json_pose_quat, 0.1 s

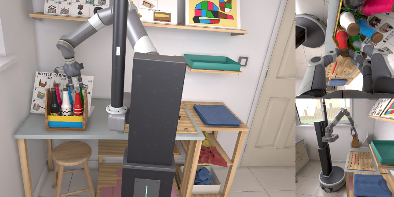R 401 459 277, 17 -15 -97, 92 38 10, 21, tips 0 -25 177, 30 33 178, 0 19 180, -30 33 178. Base. Camera -971 51 814, 92 -2 -38, 1 -100 9
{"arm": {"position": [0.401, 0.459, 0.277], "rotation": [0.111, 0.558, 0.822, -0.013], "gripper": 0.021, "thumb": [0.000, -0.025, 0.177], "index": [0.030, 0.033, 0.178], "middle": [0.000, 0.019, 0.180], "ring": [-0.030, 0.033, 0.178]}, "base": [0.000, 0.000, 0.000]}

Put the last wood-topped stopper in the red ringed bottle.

{"arm": {"thumb": [0.000, -0.026, 0.176], "middle": [0.000, 0.020, 0.180]}}
